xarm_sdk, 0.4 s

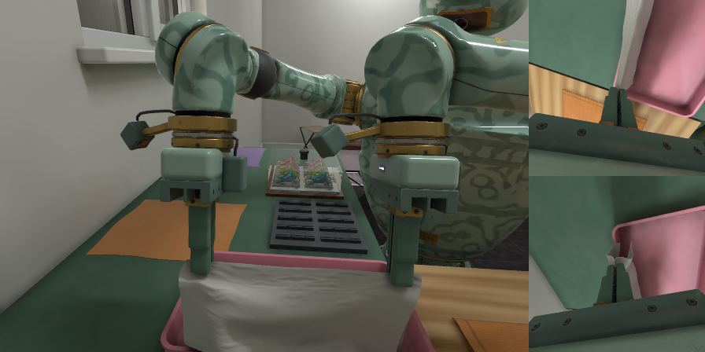R 728 -155 144, 21 12 -97, -84 -49 -24, 2. L 621 24 142, 23 13 -96, -83 -48 -27, 3. Base. Camera 920 65 346, -76 -55 -35, -58 81 1
right.set_servo_cartesian([727.5, -155.1, 144.0, -166.1, -0.1, -59.6])
right.set_gripper_position(18)
left.set_servo_cartesian([620.8, 24.1, 142.2, -164.6, 0.0, -59.8])
left.set_gripper_position(20)
base.move(0.0, 0.0, 0.0)

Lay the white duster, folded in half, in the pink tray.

right.set_servo_cartesian([707.9, -167.2, 123.7, -166.1, -0.2, -59.7])
right.set_gripper_position(14)
left.set_servo_cartesian([601.2, 14.5, 121.3, -164.9, 0.7, -59.8])
left.set_gripper_position(43)
